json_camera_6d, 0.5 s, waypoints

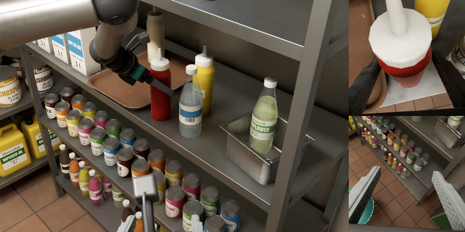R -16 153 551, 3 -1 100, 100 -2 -3, 80. L -38 -87 1109, 58 32 74, 59 47 -66, 77. Camera 693, 0 -81 -59
{"right": {"position": [-0.016, 0.153, 0.551], "rotation": [-0.017, -1.000, -0.014, 0.999, -0.017, -0.031], "gripper": 0.080}, "left": {"position": [-0.038, -0.087, 1.109], "rotation": [0.562, -0.823, -0.084, 0.586, 0.467, -0.662], "gripper": 0.077}}

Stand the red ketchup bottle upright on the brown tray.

{"right": {"position": [-0.016, 0.153, 0.551], "rotation": [-0.017, -1.000, -0.015, 0.999, -0.017, -0.031], "gripper": 0.080}, "left": {"position": [-0.028, -0.085, 1.119], "rotation": [0.562, -0.823, -0.084, 0.586, 0.467, -0.662], "gripper": 0.071}}
